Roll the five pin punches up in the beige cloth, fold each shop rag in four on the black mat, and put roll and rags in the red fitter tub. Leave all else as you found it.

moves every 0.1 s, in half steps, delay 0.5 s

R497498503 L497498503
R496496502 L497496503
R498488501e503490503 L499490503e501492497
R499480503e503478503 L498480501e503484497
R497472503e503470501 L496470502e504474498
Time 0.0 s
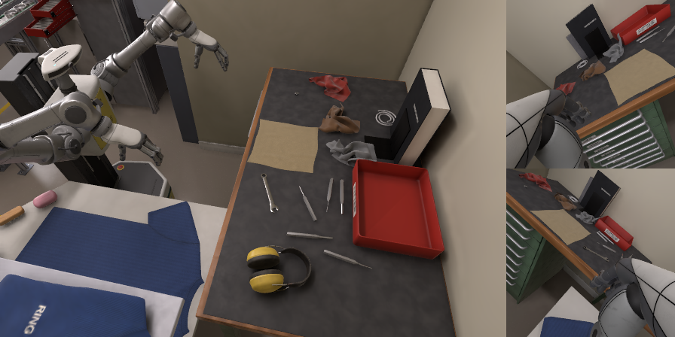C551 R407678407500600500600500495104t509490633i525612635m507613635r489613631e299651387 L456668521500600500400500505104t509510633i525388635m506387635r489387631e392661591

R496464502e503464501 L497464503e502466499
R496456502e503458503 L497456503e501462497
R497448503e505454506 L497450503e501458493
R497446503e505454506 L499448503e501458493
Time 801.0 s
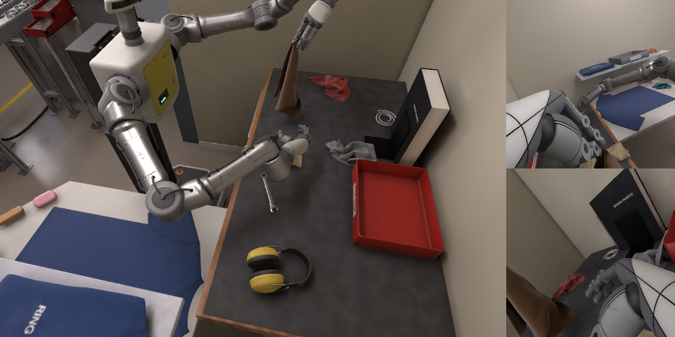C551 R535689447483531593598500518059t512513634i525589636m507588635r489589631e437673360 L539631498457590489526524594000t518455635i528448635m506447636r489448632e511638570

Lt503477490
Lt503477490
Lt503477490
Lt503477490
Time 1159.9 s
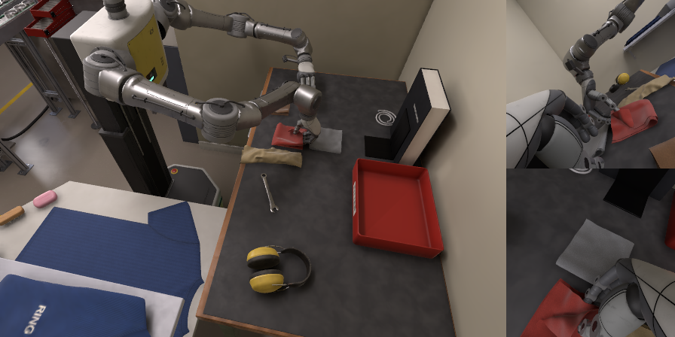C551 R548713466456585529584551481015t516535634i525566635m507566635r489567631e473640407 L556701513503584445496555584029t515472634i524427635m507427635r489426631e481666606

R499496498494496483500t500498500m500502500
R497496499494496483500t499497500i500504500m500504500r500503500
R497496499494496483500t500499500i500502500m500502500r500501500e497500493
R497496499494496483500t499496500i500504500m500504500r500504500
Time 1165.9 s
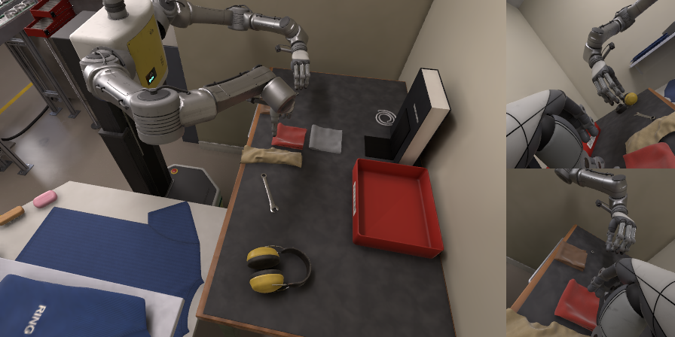C551 R521677444495600502536500593084t510501634i525601635m507601635r488601632e446603372 L545678500502579439498561579029t515472634i524427635m507427635r489426631e482659609

Lt511450470i501460476m498434470r493434472
Lt506475481
Lt502492493i500491491
Lt501496496r499495494
Lm500499499r500498498 B499500500
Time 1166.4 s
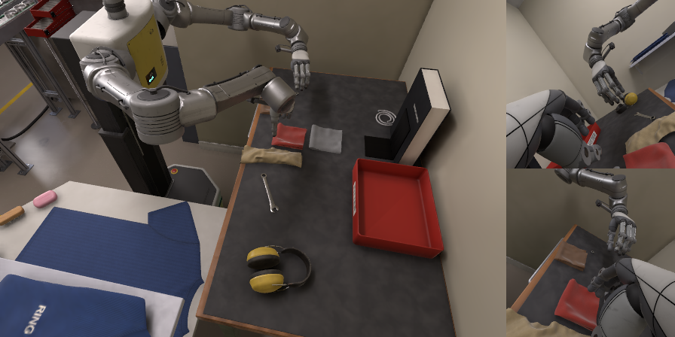C551 R521677444495600502536500593084t510501634i525601635m507601635r488601632e446603372 L545678500502579439498561579038t524423623i528366623m506370635r486385632e482659609

B491496500
B478491500
L488492499499500498500 B467487500
L483488497 B466486500
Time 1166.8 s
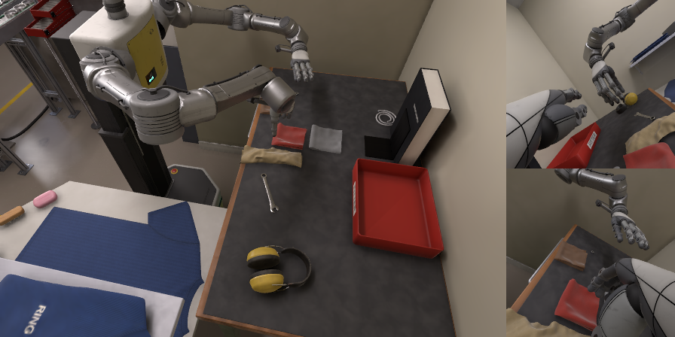C551 R521677444495600502536500593084t510501634i525601635m507601635r488601632e446603372 L545678500502579439498561579041t530398604i529347607m505335611r481345606e482659609

B474489500
hold
hold
hold
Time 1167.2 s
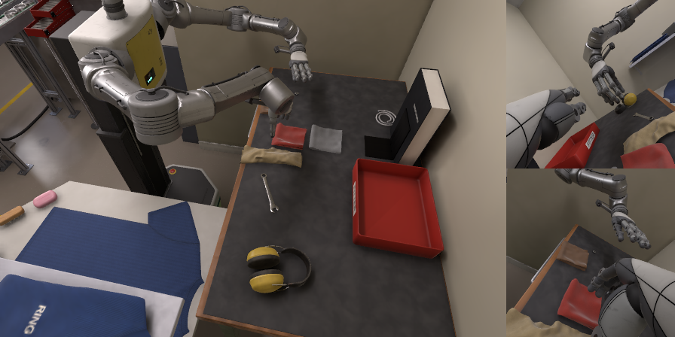C551 R516677443494600502536501593084t510501634i525601635m507601635r488601632e437603370 L540679499501579439497561579040t530396601i529345605m505334610r481343605e473659608

hold
hold
hold
hold
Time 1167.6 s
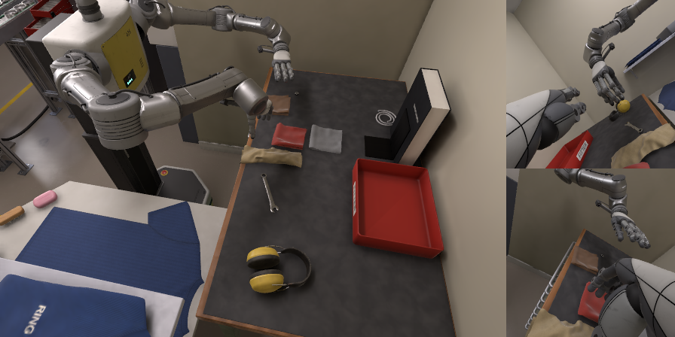C551 R503676440495600502536500593084t510501634i525601635m507601635r488601632e431604369 L527677496503579439498561579039t530395601i529345605m505334610r481343605e466660605

hold
hold
hold
L494498501
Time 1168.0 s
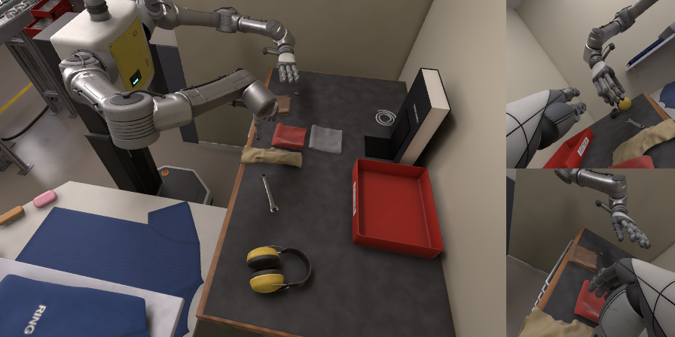C551 R505676441495600502536500593084t510501634i525601635m507601635r488601632e430603369 L529678497502579438498562579039t530395601i529345605m505334610r481343605e466659607

R493506499e503514503 L492506502e502512495
R496522500e506530504 L496522500e504528494
R498540501e506546504 L499538498e505542491
R500550500e506552504 L502550499e503550492
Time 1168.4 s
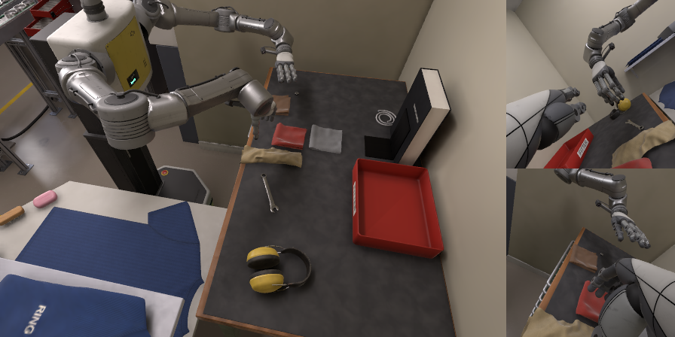C551 R506677441494600502536500593084t510501634i525601635m507601635r488601632e431603369 L530678497502579438498562579039t530395601i529345605m505334610r481343605e466660606

R499554498e505554502 L500554500e501552493
R496548500e505552502 L496546500e501550493
R496538502e505546502 L496538500e502544495
R496534502e506544504 L496536500e504542494
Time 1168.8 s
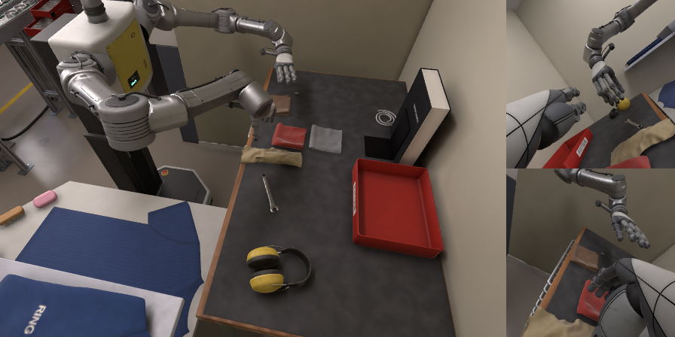C551 R505680441495600502536500593084t510501634i525601635m507601635r488601632e431608369 L529682497502579438498562579039t530395601i529345605m505334610r481343605e466665606

R498536501e504544505 L497536499e504542494
R497530499e503540503 L498530501e505538496
R497516499e503528503 L498516501e505524496
hold
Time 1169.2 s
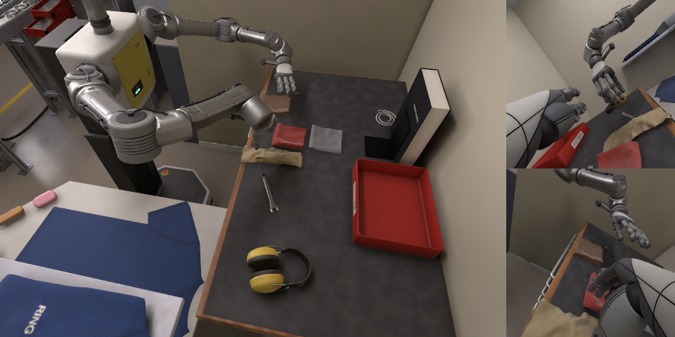C551 R505692441495600502536500593084t510501634i525601635m507601635r488601632e431618369 L530693497502579438498562579039t530395601i529345605m505334610r481343605e466675606

hold
hold
hold
L491500500
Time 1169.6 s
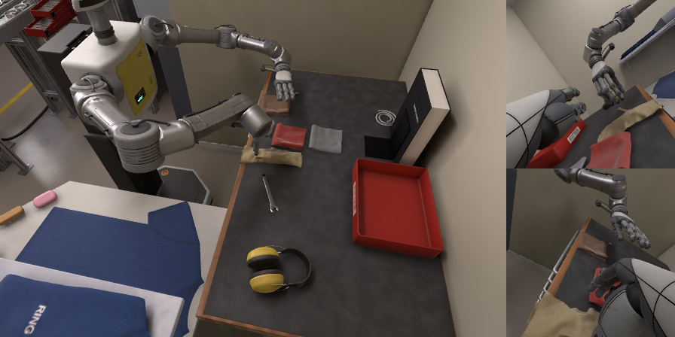C551 R505699440495600502536500593084t510501634i525601635m507601635r488601632e431626369 L530701497502579438498562579039t530395601i529345605m505334610r481343605e466682606

L480498500
R496498502500498500500 L470498501
R496498502 L462500500
R498500501500498500500 L453502497
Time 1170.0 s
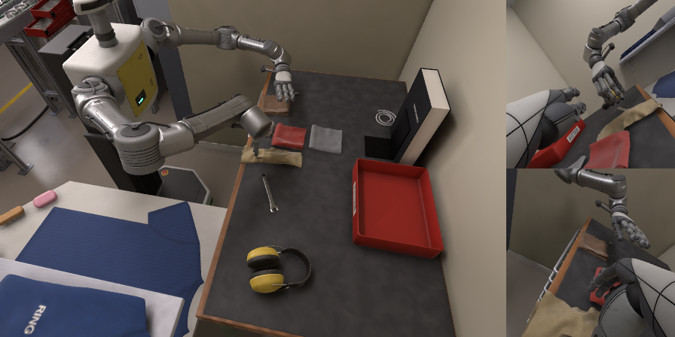C551 R505699441495600502536500593084t510501634i525601635m507601635r488601632e431626369 L529700497502579438498562579039t530395601i529345605m505334610r481343605e466682606

R498500501500496500500 L448504497
L446506498498500501500
R496498502499498498500 L446508498e483500521
R497498503499496498500 L447510495e485498520
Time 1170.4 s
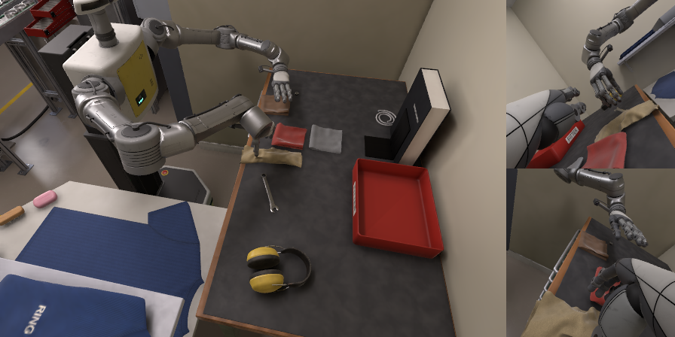C551 R505699441494600502535500594084t510501634i525601635m507601635r488601632e431626369 L525701497502579439498561579039t530395601i529345605m505334610r481343605e464682610

L449510495e487500515
R498500501500498500500 L451512494e486502513
R498502501502496499500 L453512493e488502512
L455512492497500499500e489502509
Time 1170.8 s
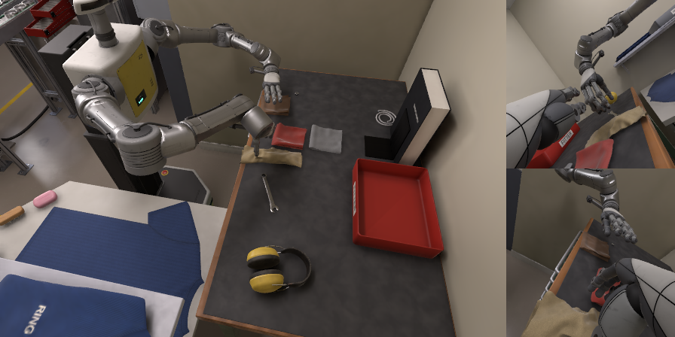C551 R505699441494600502534500594084t510501634i525601635m507601635r488601632e431626369 L514702497502579438497562578039t530395601i529345605m505334610r481343605e459682616

R496500502500496500500 L455514492
R496500502500496500500 L455516492
R497500503500496500500 L456518491
R498500501500496500500 L458518490
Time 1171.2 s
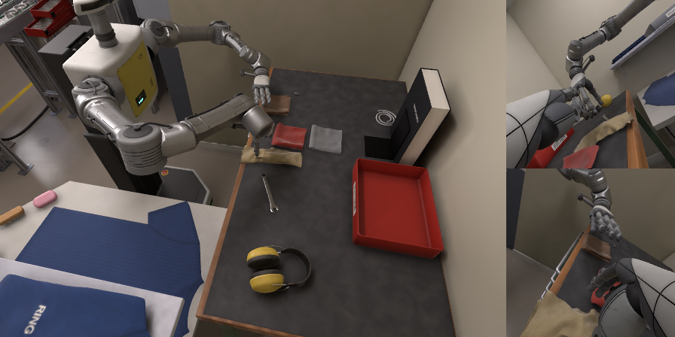C551 R505699441495600501531500595084t510501634i525601635m507601635r488601632e432627369 L504705496502578438497562578039t530395601i529345605m505334610r481343605e456681620

R496500502500496500500 L456522489498500501500
R497500503500496500500 L456526489
R497500503500494500500 L456530489e496510500
R497502503499494498500 L455534488e495518498
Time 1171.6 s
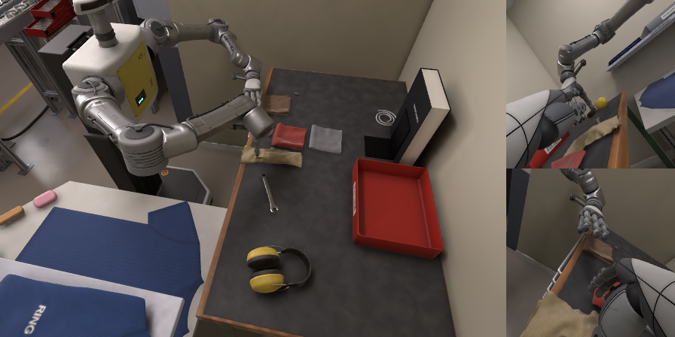C551 R505700442495600502528500596084t510501634i525601635m507601635r488601632e432628370 L494708494503578437497563578039t530395601i529345605m505334610r481343605e453680622

R497502503500496500500 L458536486
R495500502500496500500 L462536484497500499500
R496500502500494500500 L469536481
R496502502 L477536480
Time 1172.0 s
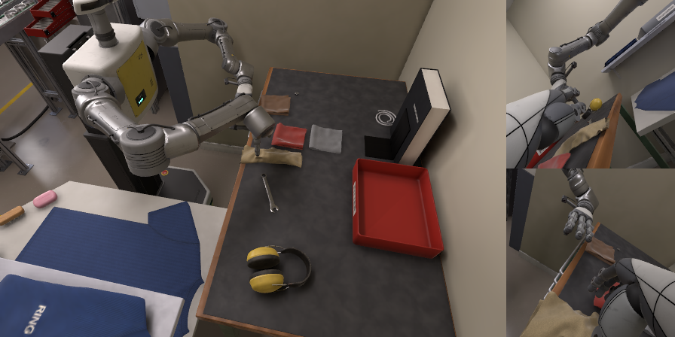C551 R505700442495600502525500597084t510501634i525601635m507601635r488601632e433629370 L486714492502577437497563577039t530395601i529345605m505334610r481343605e451681623

R496502502500496500500 L484538479
R496502502500496500500 L487540477
R498502501 L490542474
R497502499501498502500 L492546473500500500500
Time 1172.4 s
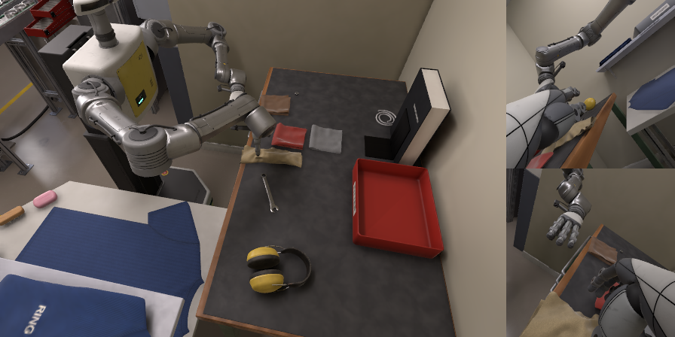C551 R505701443495600501521500598084t510501634i525601635m507601635r488601632e434630370 L478722489502577436497564577039t530395601i529345605m505334610r481343605e447691622

R497502499 L490546474
R497504499500498500500 L489546472
R496504500500498500500 L491544471
R496502502 L492536468
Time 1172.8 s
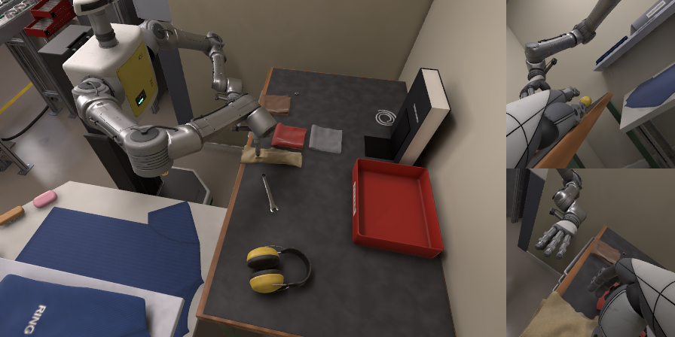C551 R505701443495600501518500598084t510501634i525601635m507601635r488601632e435631371 L475731484502577436497564577039t530395601i529345605m505334610r481343605e445701617

R496502502 L491530467
R497504499499498503500 L491522467
R497504499 L493514466
R496504502500500500500 L495508460
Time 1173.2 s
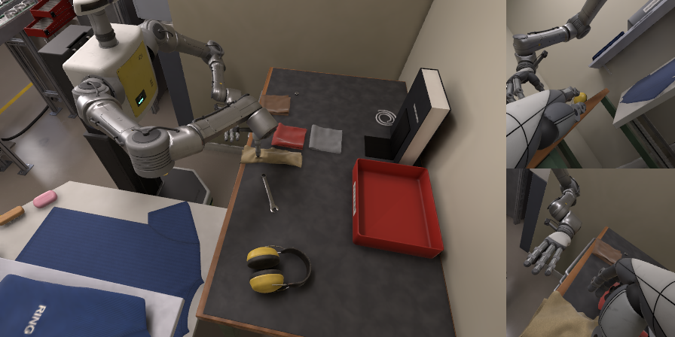C551 R504703443494600501517500599084t510501634i525601635m507601635r488601632e435632371 L473742477502577436497564576039t530395601i529345605m505334610r481343605e444709611

R496506502 L498506457
R496506502 L501504453
R496504502 L504504452
R498504501 L506502455
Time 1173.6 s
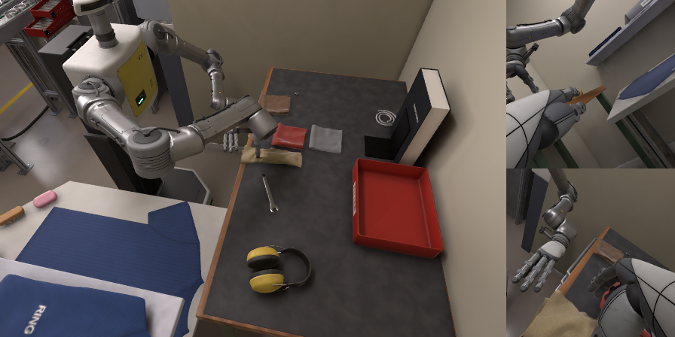C551 R504704443493600501516500599084t510501634i525601635m507601635r488601632e436633371 L472748471502577436497564577039t530395601i529345605m505334610r481343605e443716603

R498504501 L505500463
L505498472
R496500502 L502498481
L500498491
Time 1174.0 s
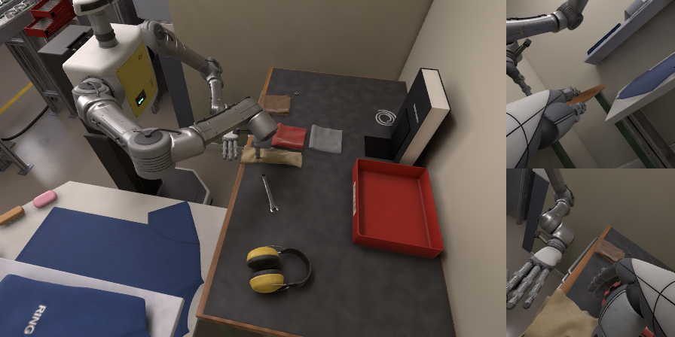C551 R504705443493600501516500599084t510501634i525601635m507601635r488601632e436633371 L472749461502577436497564577039t530395601i529345605m505334610r481343605e443723593

hold
hold
hold
hold
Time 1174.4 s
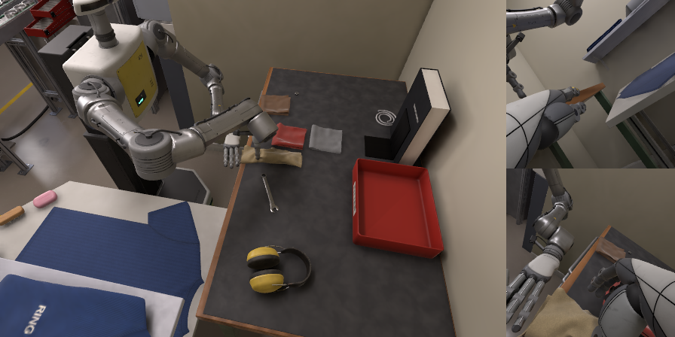C551 R504706443493600501516500599084t510501634i525601635m507601635r488601632e436634371 L474750453502577436497564577039t530395601i529345605m505334610r481343605e444725586

hold
R497498503
R498498505
Re505494506
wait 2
R498504501
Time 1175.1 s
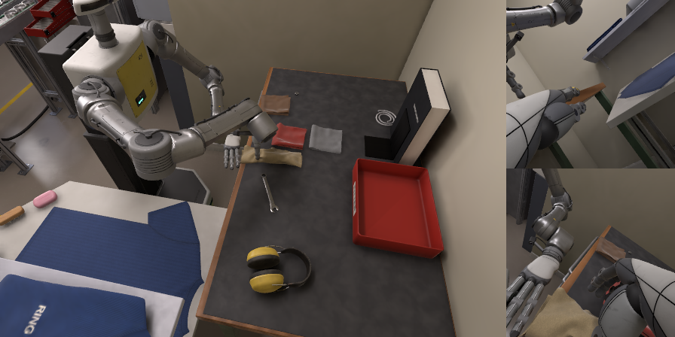C551 R504706443493600501516500599084t510501634i525601635m507601635r488601632e436634371 L474750452502577436497564577039t530395601i529345605m505334610r481343605e444725586

R498508501
R501514502
R502518504500502500500
R502520504
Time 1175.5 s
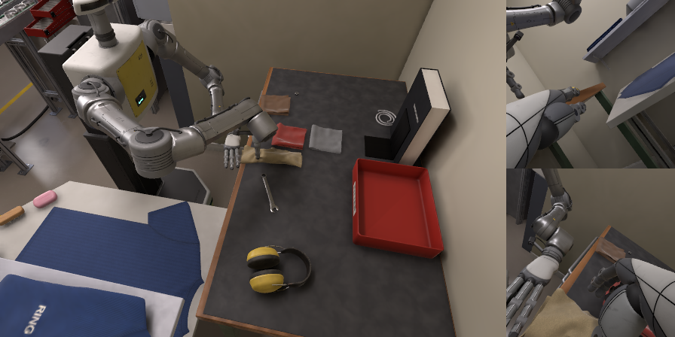C551 R504706444493600501516500599084t510501634i525601635m507601635r488601632e436633372 L474750452502577436497564577039t530395601i529345605m505334610r481343605e444725586

R501520502
R501520502
R499520503499502498500
R499520503
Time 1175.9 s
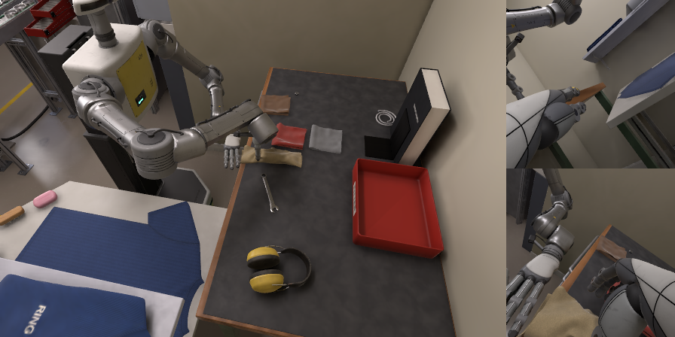C551 R505709444493600501517500599084t510501634i525601635m507601635r488601632e437635372 L474750452502577436497564577039t530395601i529345605m505334610r481343605e444725586

R498520501
R500516500
R500510500
R498504501
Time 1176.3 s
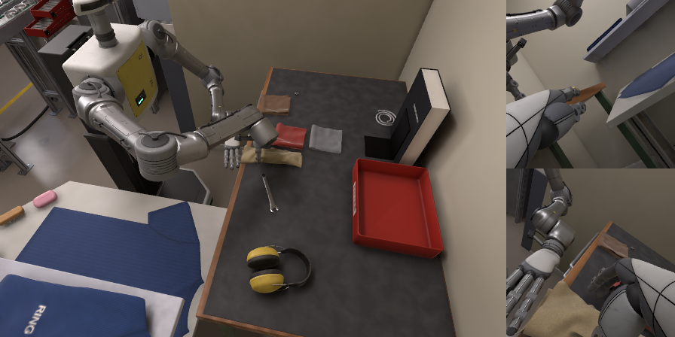C551 R505714444493600501517500598084t510501634i525601635m507601635r488601632e438637372 L474750452502577436497564577039t530395601i529345605m505334610r481343605e444725586

hold
hold
Rt500502500i500499500m500498500r500499500
Rm500499500r500497500
